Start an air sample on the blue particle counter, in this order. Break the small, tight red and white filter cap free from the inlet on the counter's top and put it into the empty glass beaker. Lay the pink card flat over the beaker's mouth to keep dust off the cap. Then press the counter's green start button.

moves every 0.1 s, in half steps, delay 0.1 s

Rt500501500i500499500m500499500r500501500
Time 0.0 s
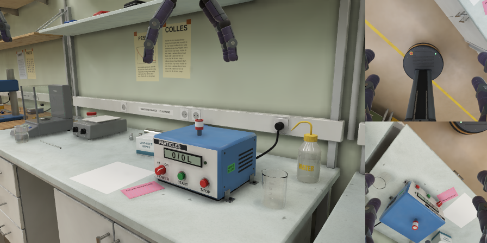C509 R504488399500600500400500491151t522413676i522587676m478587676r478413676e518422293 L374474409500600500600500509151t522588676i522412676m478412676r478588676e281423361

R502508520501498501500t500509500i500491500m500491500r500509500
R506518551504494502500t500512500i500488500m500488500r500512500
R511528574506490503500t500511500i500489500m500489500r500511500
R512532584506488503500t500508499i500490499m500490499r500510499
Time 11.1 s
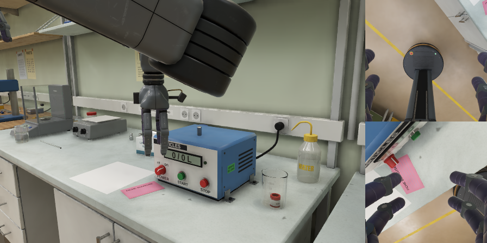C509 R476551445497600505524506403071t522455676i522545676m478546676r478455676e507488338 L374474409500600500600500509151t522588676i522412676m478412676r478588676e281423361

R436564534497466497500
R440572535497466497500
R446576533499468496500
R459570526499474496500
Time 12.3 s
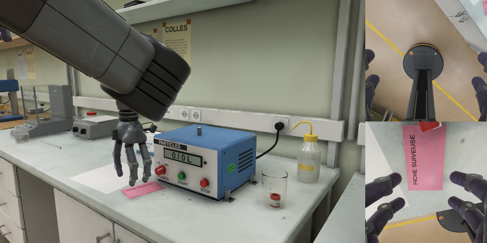C509 R457579455500600499559500419071t522455676i522545676m478546676r478455676e487499354 L374473409500600500600500509151t522588676i522412676m478412676r478588676e281423361

R501538501
R500532500
R500526500
R500520500
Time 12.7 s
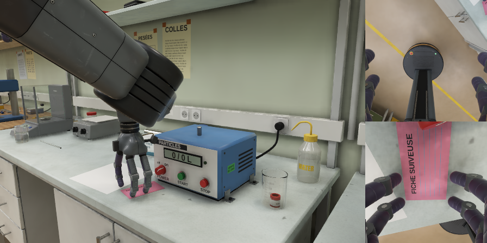C509 R457587456500600499558500419071t522455676i522545676m478546676r478455676e484501355 L374474409500600500600500509151t522588676i522412676m478412676r478588676e281423361

R500514500
hold
hold
Rr500499500
hold
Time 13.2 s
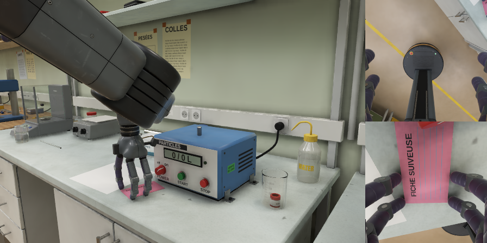C509 R457589456500600500558500419072t522455676i522546676m478546676r478455676e483502355 L374473409500600500600500509151t522588676i522412676m478412676r478588676e281423361

Rt500504500i500496500m500496500r500504500
R501504499t500505500i500495500m500495500r500505500
R501500499
Rt500505500i500495500m500495500r500505500
Rt500505500i500495500m500495500r500505500
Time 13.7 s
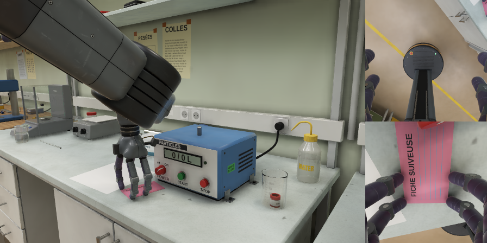C509 R457589456500600500558500419064t522459676i522542676m478542676r478458676e483502355 L374474409500600500600500509151t522588676i522412676m478412676r478588676e281423361

R499500499i500495500m500495500r500505500
Rt500504500i500495500m500495500r500505500
Rt500505500i500495500m500495500r500505500
Ri500495500m500499500r500500501
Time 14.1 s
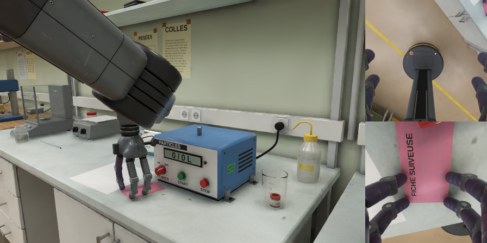C509 R457589456500600500558500419054t522464676i522537676m478537676r478463676e483502355 L374473409500600500600500509151t522588676i522412676m478412676r478588676e281423361

R499500499t500501500i500501500
R489494485t500503499i500495499m500495499r500505499e506508486
R477484469t500504499i500493499m500493499r500507499
R475472461
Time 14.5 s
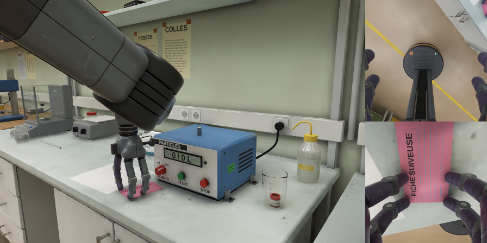C509 R455588453500600500558500419052t522465676i522537676m478537676r478463676e484502354 L374474410500600500600500509151t522588676i522412676m478412676r478588676e281423361

R480460454r500507498
R494444446500494500500
R510430440500488500500
R527422440499484501500
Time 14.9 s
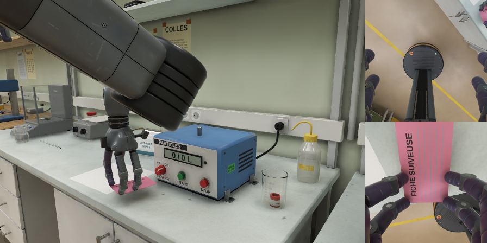C509 R452578443501600501561500421052t522465676i522537676m478537676r478463676e493501347 L374474409500600500600500509151t522588676i522412676m478412676r478588676e281423361

R540422442496484501500
R551424449497482500500
R560428453499480501500
R568432459497480503500
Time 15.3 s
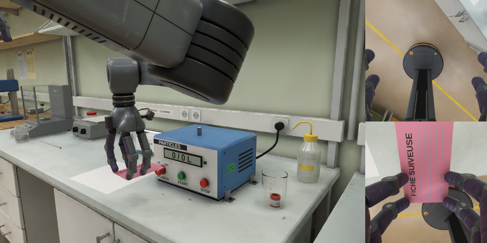C509 R462561431501600501571500429052t522465676i522537676m478537676r478463676e506491336 L374474409500600500600500509151t522588676i522412676m478412676r478588676e281423361

R575436464496478501500
R582440469497478500500
R588446472499478501500
R592452476499478501500
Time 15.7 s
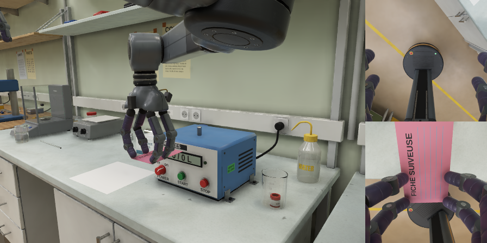C509 R478548423500600501581500442052t522465676i522537676m478537676r478463676e517476326 L374474409500600500600500509151t522588676i522412676m478412676r478588676e281423361

R594458479499478499500
R597464485500478500500
R600470488499476501500
R602478491499476501500
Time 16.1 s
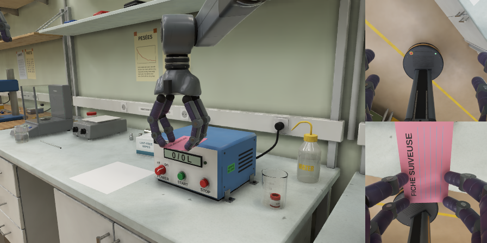C509 R499539419500600500590500457052t522465676i522537676m478537676r478463676e522459317 L374474409500600500600500509151t522588676i522412676m478412676r478588676e281423361

R602488496500478500500
R603496501499480499500
R603500504499480499500
R602506508501478499500
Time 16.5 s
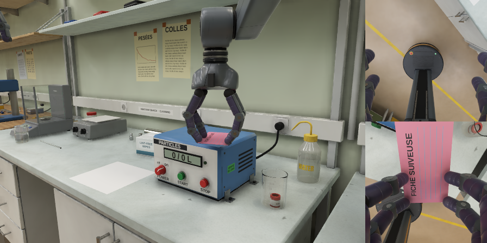C509 R522537418500600499596500473052t522465676i522537676m478537676r478463676e523452314 L374474409500600500600500509151t522588676i522412676m478412676r478588676e281423361

R603514512501478499500
R601522516500480497500
R597530517500482497500
R594536520500482497500
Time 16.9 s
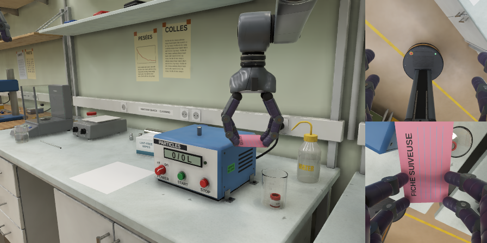C509 R545540421499600500599501489052t522465676i522537676m478537676r478463676e522460317 L374473409500600500600500509151t522588676i522412676m478412676r478588676e281423361

R587542521500484497500
R568544522500488497500
R546540518500490497500
R524522511
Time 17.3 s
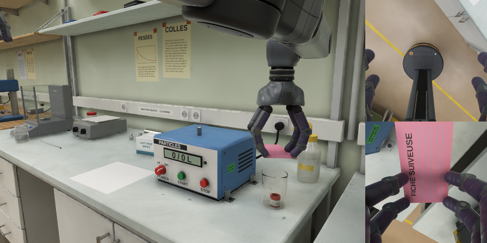C509 R562550425498600500600502500052t522466676i522537676m478537676r478463676e516473329 L374474409500600500600500509151t522588676i522412676m478412676r478588676e281423361

hold
R500498500
hold
R499504501500500497500
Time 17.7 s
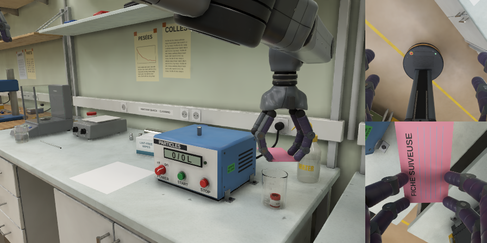C509 R564551426499600500600501501052t522466676i522537676m478537676r478463676e514475333 L374474409500600500600500509151t522588676i522412676m478412676r478588676e281423361

R499522501
R499542501
R499548501
R499544499
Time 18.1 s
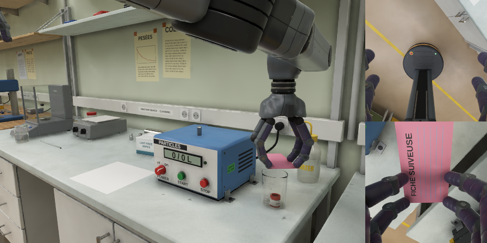C509 R564558426500600500600500501052t522466676i522537676m478537676r478463676e514476333 L374474409500600500600500509151t522588676i522412676m478412676r478588676e281423361

R499534499
R500524497
R500514500
R500508500
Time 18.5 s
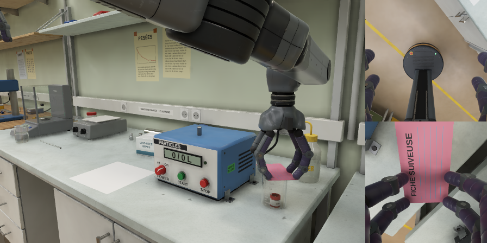C509 R564565426500600500600500501052t522466676i522537676m478537676r478463676e512479335 L374474409500600500600500509151t522588676i522412676m478412676r478588676e281423361

R500504500
R500502500
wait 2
Rt500502499i500495499m500495499r500505499
Rt500497500i500501499m500501499r500499500
Rt500491500i500507500m500507500r500493500
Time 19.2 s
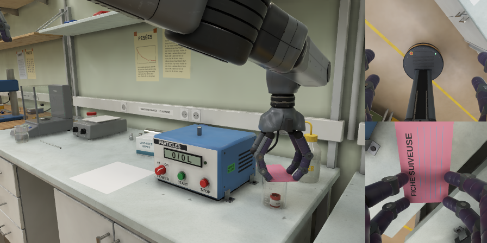C509 R564565426501600500600499501052t522466676i522537676m478537676r478463676e512479335 L374474409500600500600500509151t522588676i522412676m478412676r478588676e281423361

Rt500489500i500510500m500510500r500491500
Rt500489500i500511500m500511500r500490500
Rm500505500
Rt500498500i500502500r500498500
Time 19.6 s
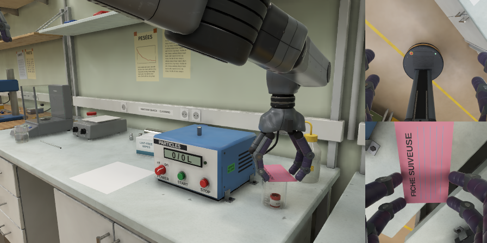C509 R564565426500600500600500501070t522455676i522545676m478545676r478455676e512480335 L374474409500600500600500509151t522588676i522412676m478412676r478588676e281423361

Rt500501500
Ri500499500r500501500
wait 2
R500482500t500491500i500508500m500509500r500492500
R496464498t500483500i500517500m500517500r500483500
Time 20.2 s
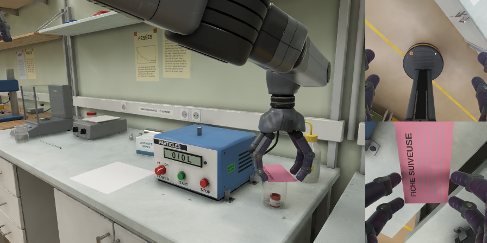C509 R564565426500600500600500501074t522454676i522547676m478547676r478453676e512480335 L374474409500600500600500509151t522588676i522412676m478412676r478588676e281423361

R478454485503502500500t500483500i500517500m500517500r500483500
R453454469503506500500e542450424
R432470464504512496500e543422423
R421492464507518496500
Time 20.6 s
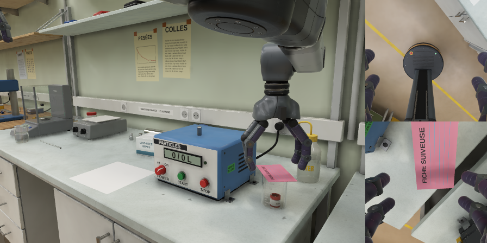C509 R557556422502600502600498498108t522436676i522564676m478564676r478437676e518473325 L374474410500600500600500509151t522588676i522412676m478412676r478588676e281423361

R411508470509524498500
R403516480511530498500
R399522487514534498500
R403524494516534497500
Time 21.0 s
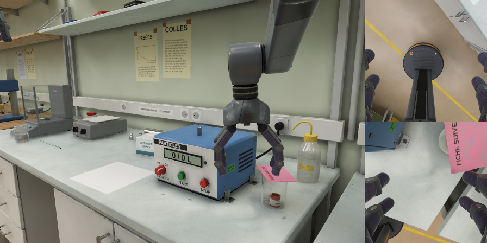C509 R538558417508599508597494478109t522436676i522564676m478564676r478436676e523454314 L374474409500600500600500509151t522588676i522412676m478412676r478588676e281423361

R408526503516532497500
R410530511516532497500
R411534521517532498500
R415536529517532498500
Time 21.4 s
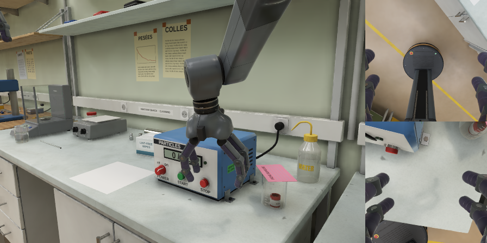C509 R518564418515597518588495453109t522435676i522564676m478564676r478436676e523451313 L374473409500600500600500509151t522588676i522412676m478412676r478588676e281423361

R418542537517532498500
R421550544518530499500
R434552541517526498500
R456552532514520498500e479568524
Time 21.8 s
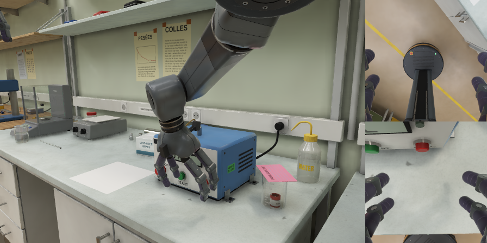C509 R500574427521594526575502434109t522435676i522564676m478564676r478436676e521468317 L374474409500600500600500509151t522588676i522412676m478412676r478588676e281423361

R476542519510512499500e485540519
R493520507
hold
R500500497500500500500
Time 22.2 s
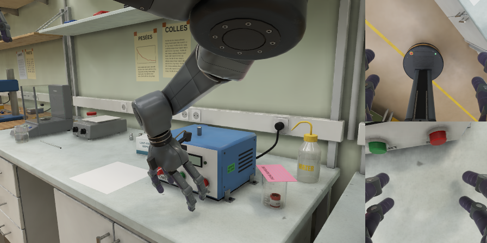C509 R496581431523593529570505428109t522435676i522564676m478564676r478436676e518478321 L374474410500600500600500509151t522588676i522412676m478412676r478588676e281423361

hold
hold
R513498515
R524498529
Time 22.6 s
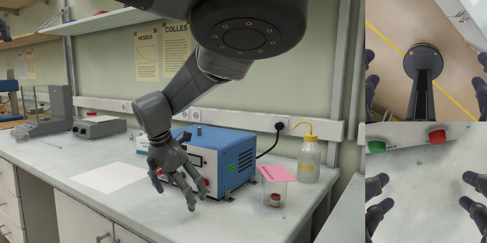C509 R496581431523593529570505428109t522435676i522564676m478564676r478436676e518478321 L374474409500600500600500509151t522588676i522412676m478412676r478588676e281423361

R524500529
R517502522
R513498515
R509498510
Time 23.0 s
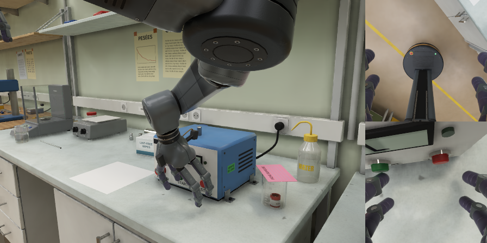C509 R501581437523593529569505428109t522435676i522564676m478564676r478436676e516481323 L374474410500600500600500509151t522588676i522412676m478412676r478588676e281423361

R504498507
R504500504
R504500504
hold
